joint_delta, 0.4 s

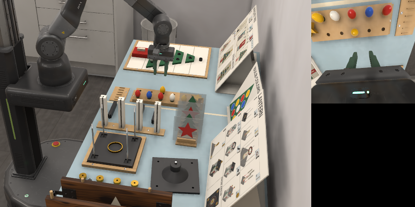R joints -16 38 93 1 49 106, 525 67 84, -1 1 -100, -100 0 1, 36. Torso joints 433. Base. Camera 760 -1529 1041, -13 81 -57, 98 17 2

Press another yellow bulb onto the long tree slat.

R577519475493502428500
